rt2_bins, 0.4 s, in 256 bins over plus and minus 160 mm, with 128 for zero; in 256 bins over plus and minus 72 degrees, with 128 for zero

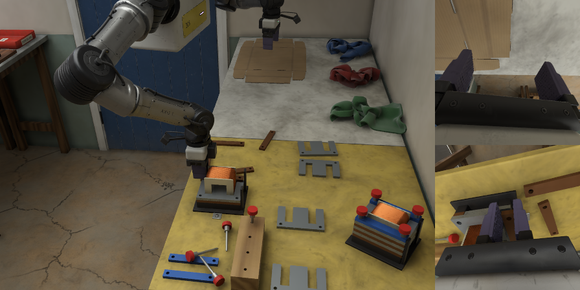R 241 -399 58, 1 0 -100, -17 99 0, 19. L 262 364 179, 0 0 -100, 0 -100 0, 94. Base. Camera 649 -1330 793, -30 79 -54, 94 33 -4

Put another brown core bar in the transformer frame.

0 131 124 126 128 128 128 254 128 128 128 128 128 128 0 128 128 128
